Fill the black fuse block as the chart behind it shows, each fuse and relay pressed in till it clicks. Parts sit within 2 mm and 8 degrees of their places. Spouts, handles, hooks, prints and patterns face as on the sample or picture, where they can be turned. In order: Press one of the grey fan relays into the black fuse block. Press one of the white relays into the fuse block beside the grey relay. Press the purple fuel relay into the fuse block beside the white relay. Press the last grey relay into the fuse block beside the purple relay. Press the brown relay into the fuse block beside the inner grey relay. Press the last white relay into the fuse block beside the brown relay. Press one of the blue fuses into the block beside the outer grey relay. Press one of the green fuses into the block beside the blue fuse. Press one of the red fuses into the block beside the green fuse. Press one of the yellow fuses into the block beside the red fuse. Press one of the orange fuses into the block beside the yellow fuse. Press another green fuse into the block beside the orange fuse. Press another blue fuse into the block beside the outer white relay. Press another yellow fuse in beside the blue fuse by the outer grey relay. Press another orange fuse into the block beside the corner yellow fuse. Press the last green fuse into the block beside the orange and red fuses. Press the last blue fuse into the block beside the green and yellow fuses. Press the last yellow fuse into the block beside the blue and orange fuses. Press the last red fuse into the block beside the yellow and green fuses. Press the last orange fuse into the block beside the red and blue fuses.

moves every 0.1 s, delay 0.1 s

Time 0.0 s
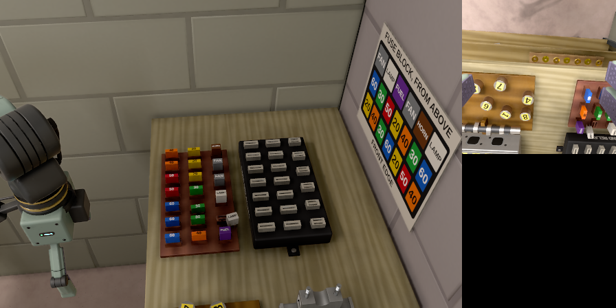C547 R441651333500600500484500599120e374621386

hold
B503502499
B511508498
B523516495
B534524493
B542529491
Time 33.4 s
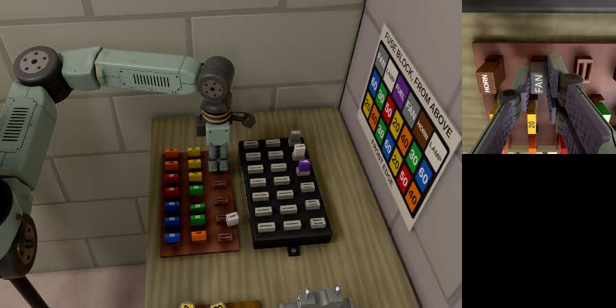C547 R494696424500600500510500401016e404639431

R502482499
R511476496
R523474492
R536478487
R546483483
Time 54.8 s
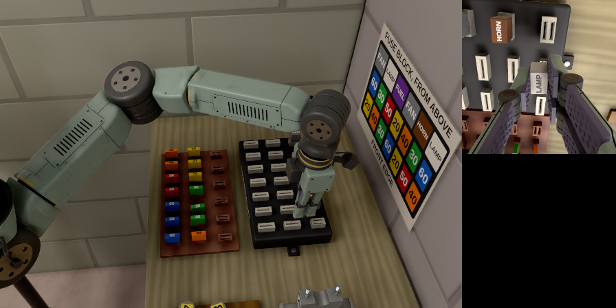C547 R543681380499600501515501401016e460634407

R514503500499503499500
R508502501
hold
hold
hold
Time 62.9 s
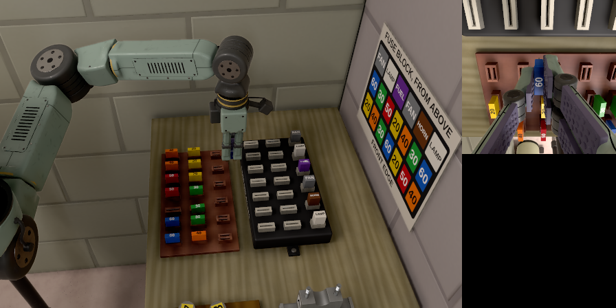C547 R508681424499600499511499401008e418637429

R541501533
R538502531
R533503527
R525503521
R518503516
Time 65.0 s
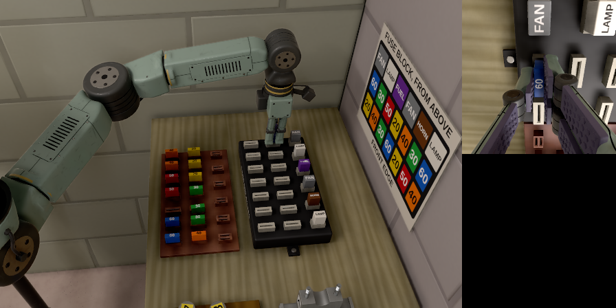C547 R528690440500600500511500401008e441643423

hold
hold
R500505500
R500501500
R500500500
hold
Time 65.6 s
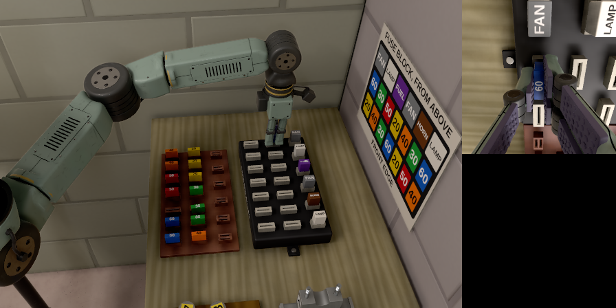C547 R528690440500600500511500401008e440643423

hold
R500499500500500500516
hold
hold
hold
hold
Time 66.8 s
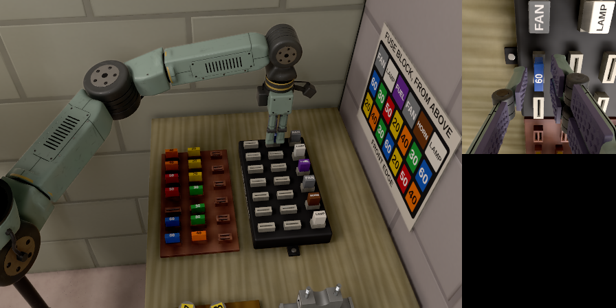C547 R527684439500600500511500401024e440639422

R469487477
R461497471
R459500468
R459502467e461501510
R459504467e463503508
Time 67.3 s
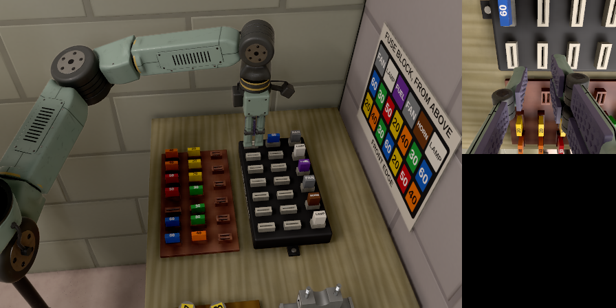C547 R510678425501600501511501401024e419636428

R459506468e464503506
R459508468
R461511470
R466513473
R473514478
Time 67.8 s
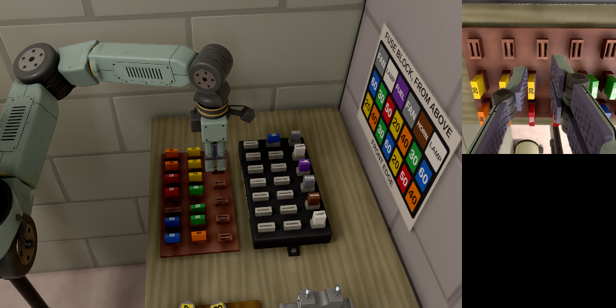C547 R489682409501600501511501401024e401637431

R481515485
R489513492
R495509496
R498505498
hold
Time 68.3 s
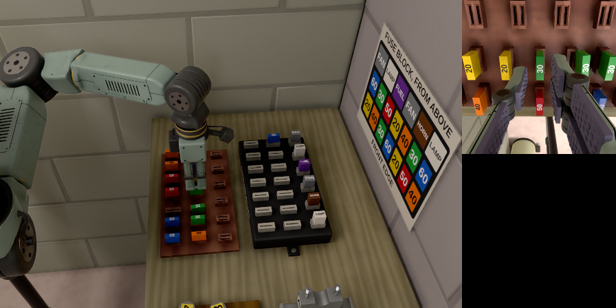C547 R481688404500600500511500401024e396640431

hold
hold
R501513500
R501524500500501500476
R501521500
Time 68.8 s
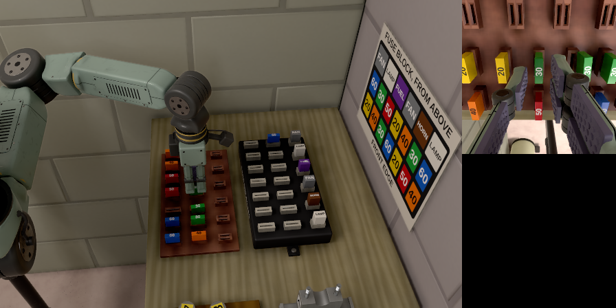C547 R482694404500600500510500401024e396642432

R500509500500500500500
hold
hold
hold
hold
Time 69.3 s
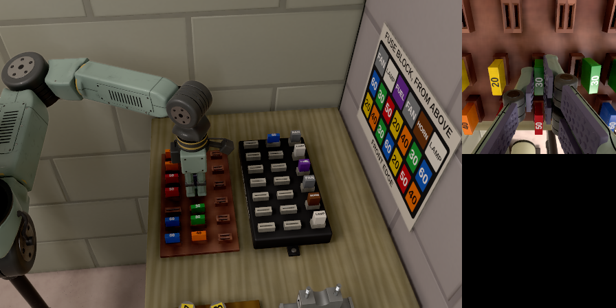C547 R482696404500600500510500401008e396643432

hold
R500498500
R500491500
R502483501
R510476506
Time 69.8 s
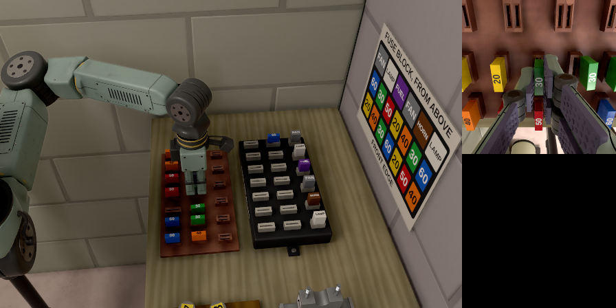C547 R482692404500600500510500401008e396642432

R520474511
R532479518
R542484523
R546490525
R547494526
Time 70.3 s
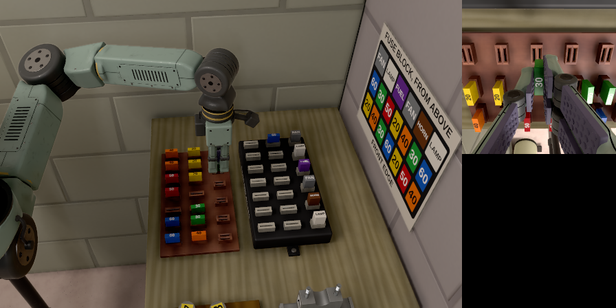C547 R499682413499600499510499401008e412637430

R548496527
R547499526
R543501523
R538502521
R529502516
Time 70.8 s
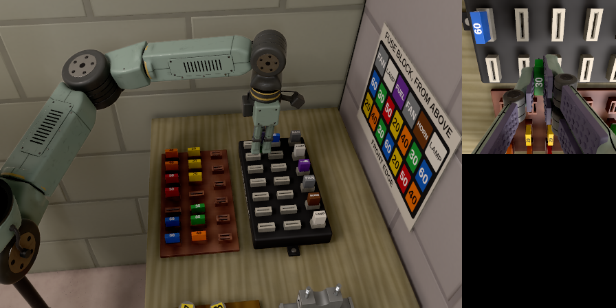C547 R522681425499600499510499401008e434638424

R522503512
R513503508
R507503505
hold
R501501500
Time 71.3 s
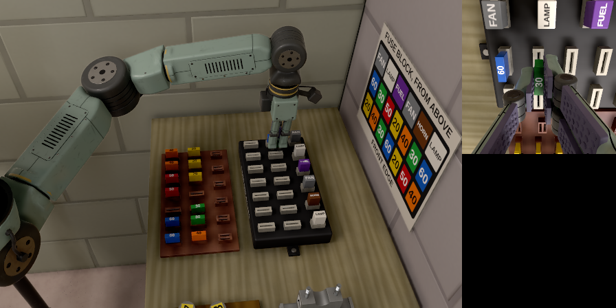C547 R529682429500600499510499401008e441639421

hold
hold
R500507500
R500513500
R500516500
R500514500
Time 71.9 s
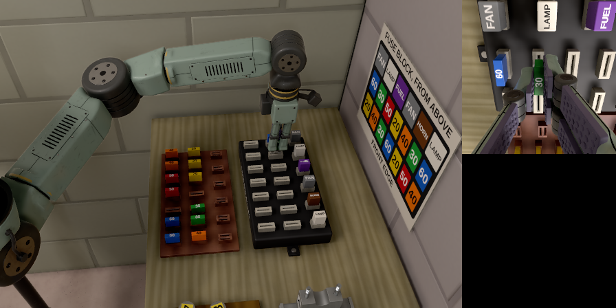C547 R529686429500600500510500401008e440641422

R500512500
R500513500
R501513500
R501513500
R501515500
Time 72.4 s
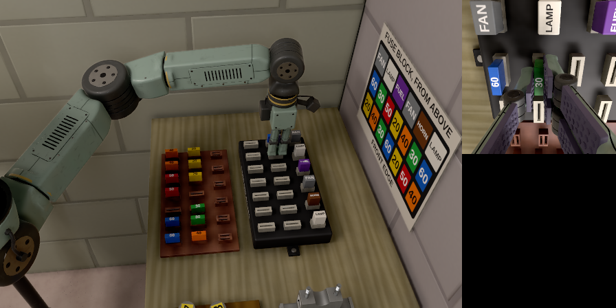C547 R529689429500600500510500401008e440642423

R501515500
hold
hold
hold
R500505500500500501500
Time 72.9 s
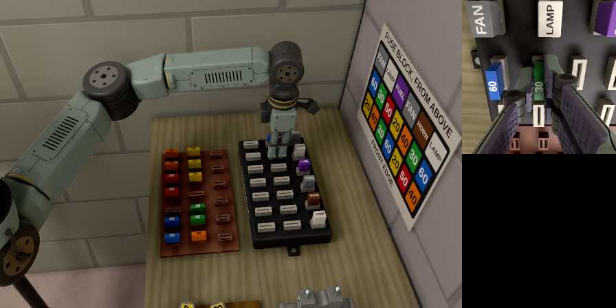C547 R529690429500600500510500401008e440643423

R499500500
hold
hold
R500499500500500501516
hold
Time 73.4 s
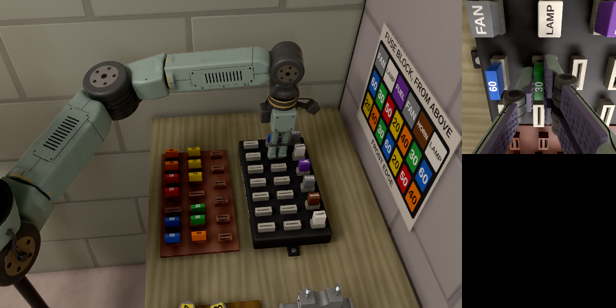C547 R529690429500600500510500401009e440642423

hold
hold
hold
hold
R500499500
R500491500
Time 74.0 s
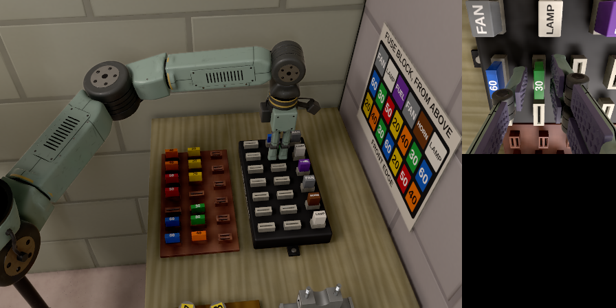C547 R529690429499600500510500401024e441642423

R499480499
R493469498
R485466495
R468477491
R452491487
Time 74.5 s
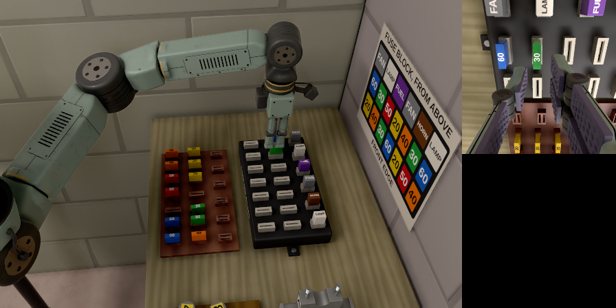C547 R522677427500600500510500401024e434635423

R445500486e445500517
R443501485499500500500e445503514
R443503484
R442506484
R444508485
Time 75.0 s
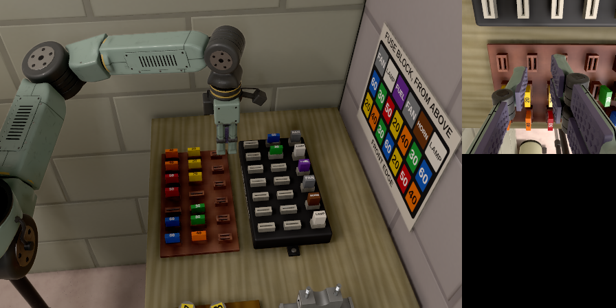C547 R493678419501600501510501401024e405636430

R445511485
R450514486
R458516488
R470518491
R480517494
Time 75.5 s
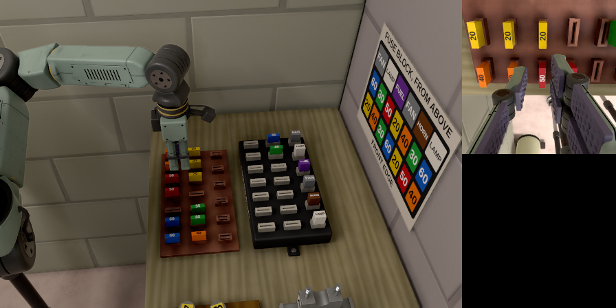C547 R468686413500600500510500401024e382640429

R490512498
R496508499
hold
hold
R500500500
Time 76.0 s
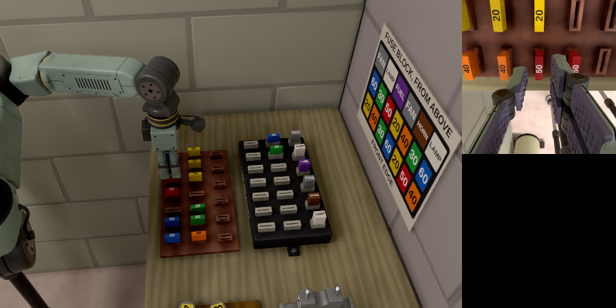C547 R467688412500600500510500401024e379642429

hold
R500502500
R500513500
R501523500500500500476
R501520500
R500510500
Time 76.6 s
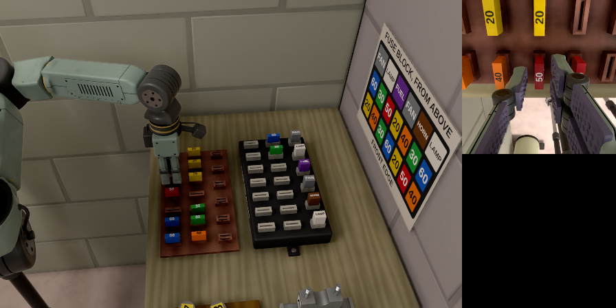C547 R467695412499600500510500401020e379646430

hold
hold
hold
hold
hold
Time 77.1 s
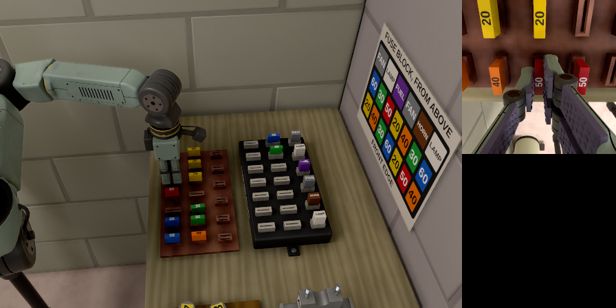C547 R467696412500600500510500401008e379646430

R500499500
R500491500
R502482500
R510476501
R520474502
R534478504
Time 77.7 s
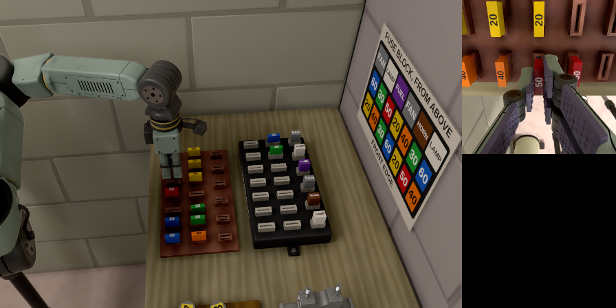C547 R469688413500600500510500401008e383641430

R546483505
R552490506
R554493506
R552497506
R553499506
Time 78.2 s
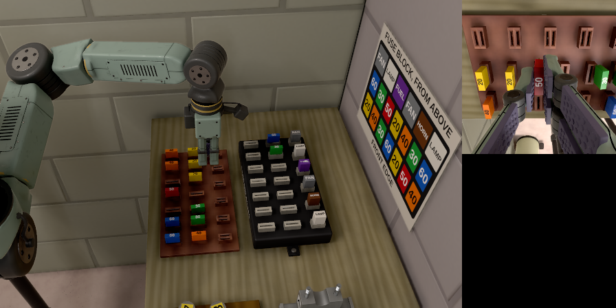C547 R494681415499600499510499401008e410636430

R553502506
R552502506
R549503506
R543503505
R532503504
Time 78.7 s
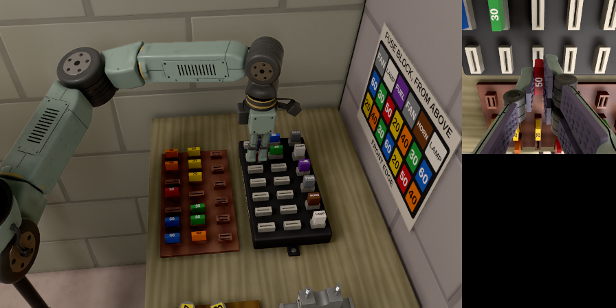C547 R521681418499600499510499401008e435637424

R523503503
R514503503
R508502502
hold
hold
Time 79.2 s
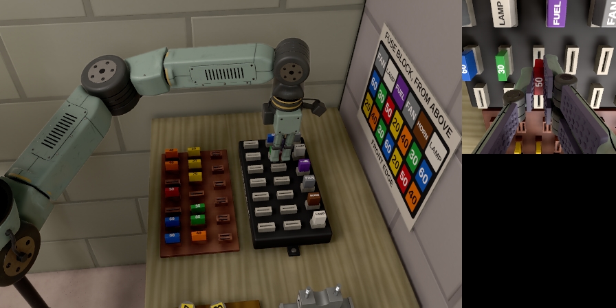C547 R530682419500600500510500401008e441638421

R500500500
hold
R500501500
R500507500
R500513500
R500515500
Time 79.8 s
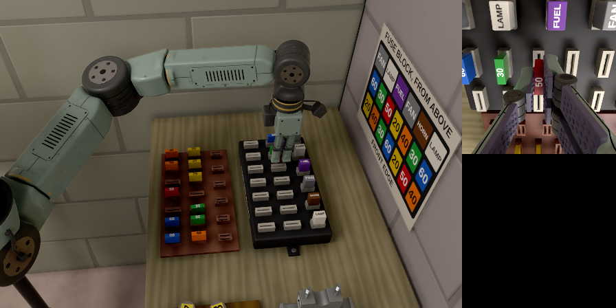C547 R530686419500600500510500401008e441639421

R500514500
R500513500
R500513500
R501513500
R501513500
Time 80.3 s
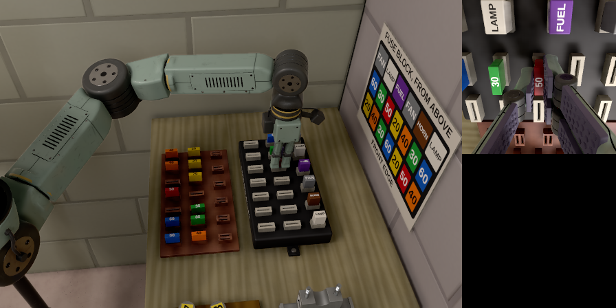C547 R530689419500600500510500401008e441641422

R501515500
R501514500
hold
hold
R500505500
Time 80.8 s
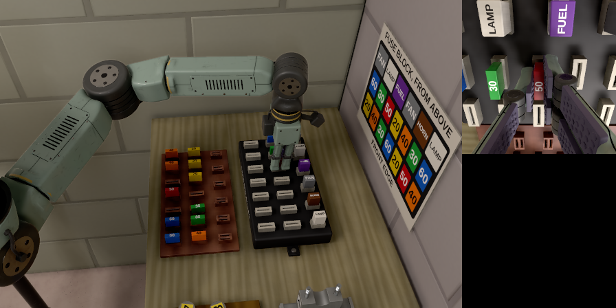C547 R530690419500600500510500401008e441641422

R500500500
R499499500
hold
hold
R500499500500500501516
hold
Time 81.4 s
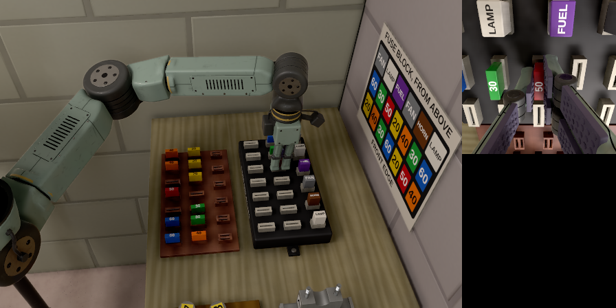C547 R530690419500600500510500401008e441641422

hold
hold
hold
hold
R500495500
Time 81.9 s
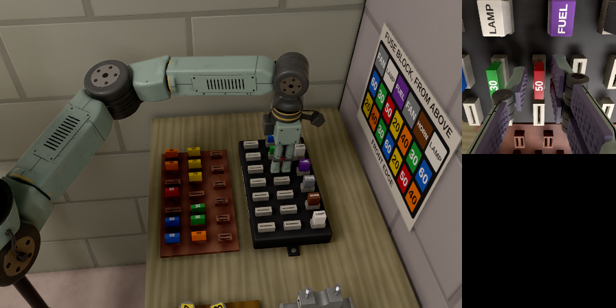C547 R530690419499600500510500401024e441641422

R500486500
R496477499
R489472498
R475476497
R460487496e462495514
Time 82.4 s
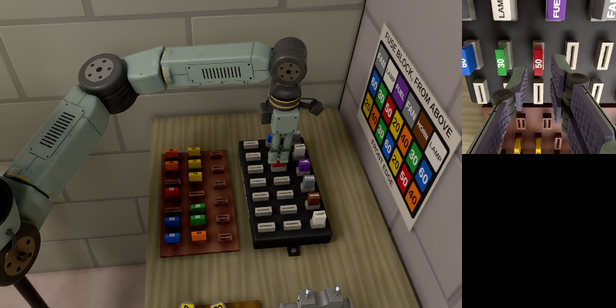C547 R525679418499600500510500401024e437635422

R449497495
R446502494
R444505494
R444508494
R448511494
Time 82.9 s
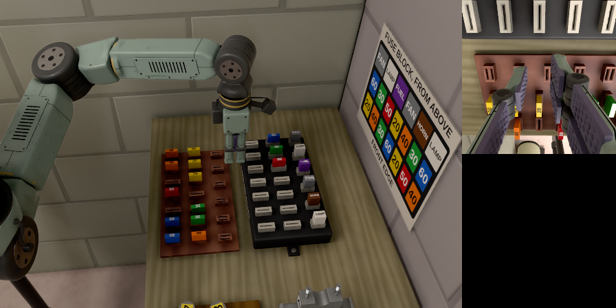C547 R497680416500600501510501401024e410636430

R455514495
R466516496
R476516497
R486513498
R494509499
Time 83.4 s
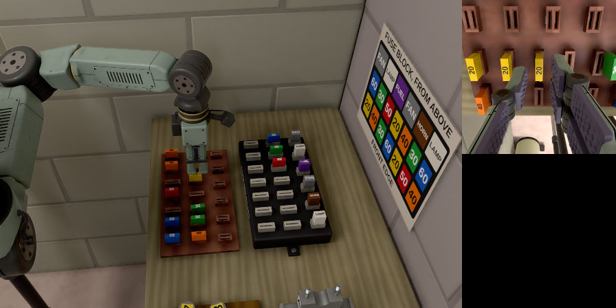C547 R481687414500600500510500401024e393640431

R498506500500500500500
hold
hold
hold
R501513500
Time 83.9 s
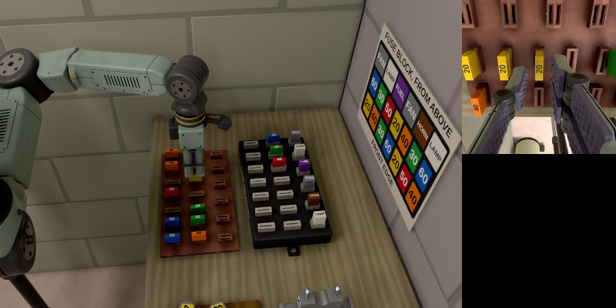C547 R480689414500600500510500401024e393641431

R501524500500500500476
R500521500
R500508500
R500502500
hold
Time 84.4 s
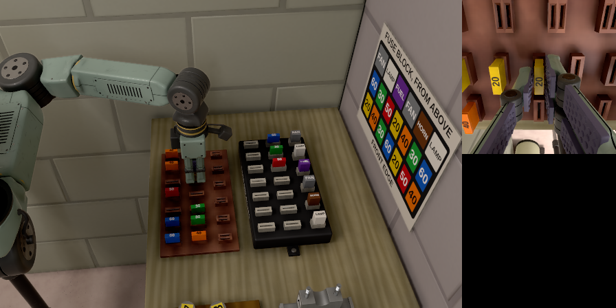C547 R481696414500600500510500401008e393644432

hold
hold
hold
R500499500
R500492500
R502483500
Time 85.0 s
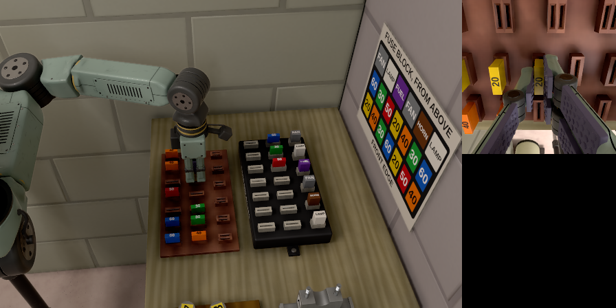C547 R481696414500600500510500401008e393643432

R510476499
R520474498
R534478497
R544484496
R550490495
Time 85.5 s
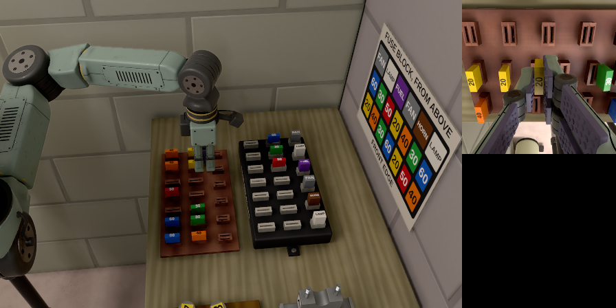C547 R491684413499600500510500401008e407637430

R551493495
R551496495
R550498496
R546501496
R540502496
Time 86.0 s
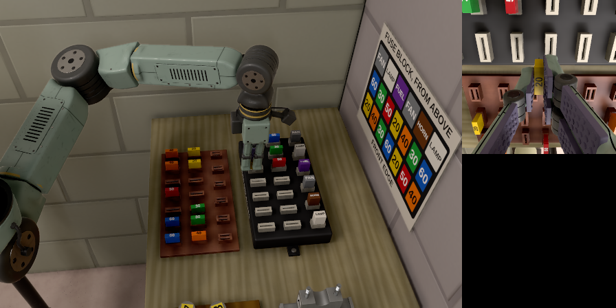C547 R518681410499600500510500401008e433635424

R532502497
R524503498
R514503500
R507503500
R503502500
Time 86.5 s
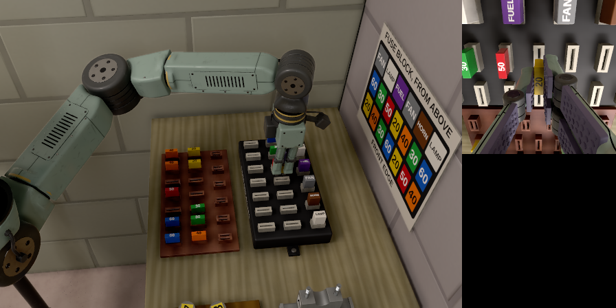C547 R531682409500600500510500401008e443636420

hold
R500500500
hold
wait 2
R500506500
R500513500
